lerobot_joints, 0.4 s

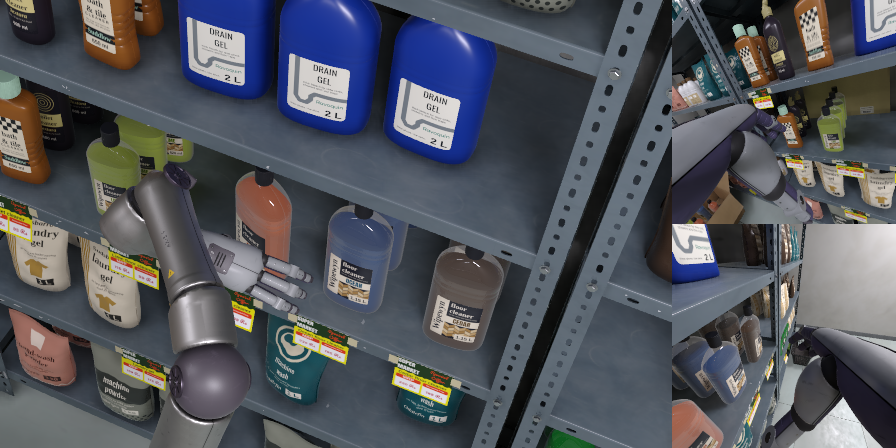R joints -16 4 92 113 -98 -35, 393 -380 289, 47 -28 -84, -50 -87 1, 106, tips 17 -35 120, 31 137 121, 6 139 121, -20 139 118. L joints -52 0 126 -77 48 110, 415 29 321, 35 -26 -90, -93 -20 -31, 106, tips 17 12 136, 28 -115 137, 6 -116 138, -18 -116 134. Camera -635 -366 1674, 62 -8 -78, -4 -100 7
{"right_j1.pos": -16.2, "right_j2.pos": 4.0, "right_j3.pos": 92.4, "right_j4.pos": 113.1, "right_j5.pos": -98.5, "right_j6.pos": -35.1, "right_grip.pos": 100, "right_thumb_x.pos": 16.6, "right_thumb_y.pos": -35.3, "right_thumb_z.pos": 119.7, "right_index_x.pos": 31.0, "right_index_y.pos": 137.3, "right_index_z.pos": 120.6, "right_middle_x.pos": 5.5, "right_middle_y.pos": 139.0, "right_middle_z.pos": 120.8, "right_ring_x.pos": -20.1, "right_ring_y.pos": 138.9, "right_ring_z.pos": 117.5, "left_j1.pos": -52.5, "left_j2.pos": 0.0, "left_j3.pos": 126.4, "left_j4.pos": -76.9, "left_j5.pos": 48.1, "left_j6.pos": 110.3, "left_grip.pos": 100, "left_thumb_x.pos": 16.5, "left_thumb_y.pos": 12.1, "left_thumb_z.pos": 135.8, "left_index_x.pos": 28.4, "left_index_y.pos": -114.9, "left_index_z.pos": 137.3, "left_middle_x.pos": 5.5, "left_middle_y.pos": -115.6, "left_middle_z.pos": 137.8, "left_ring_x.pos": -17.6, "left_ring_y.pos": -116.1, "left_ring_z.pos": 133.8}

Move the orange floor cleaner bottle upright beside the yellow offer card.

{"right_j1.pos": -21.2, "right_j2.pos": 16.2, "right_j3.pos": 99.1, "right_j4.pos": 105.4, "right_j5.pos": -96.5, "right_j6.pos": -4.3, "right_grip.pos": 100, "right_thumb_x.pos": 16.5, "right_thumb_y.pos": -35.9, "right_thumb_z.pos": 119.7, "right_index_x.pos": 31.0, "right_index_y.pos": 138.1, "right_index_z.pos": 120.7, "right_middle_x.pos": 5.5, "right_middle_y.pos": 139.5, "right_middle_z.pos": 121.2, "right_ring_x.pos": -20.5, "right_ring_y.pos": 138.7, "right_ring_z.pos": 117.6, "left_j1.pos": -48.3, "left_j2.pos": -4.5, "left_j3.pos": 128.6, "left_j4.pos": -76.4, "left_j5.pos": 45.5, "left_j6.pos": 106.1, "left_grip.pos": 100, "left_thumb_x.pos": 16.5, "left_thumb_y.pos": 12.1, "left_thumb_z.pos": 135.8, "left_index_x.pos": 28.4, "left_index_y.pos": -114.9, "left_index_z.pos": 137.3, "left_middle_x.pos": 5.5, "left_middle_y.pos": -115.6, "left_middle_z.pos": 137.8, "left_ring_x.pos": -17.6, "left_ring_y.pos": -116.1, "left_ring_z.pos": 133.8}
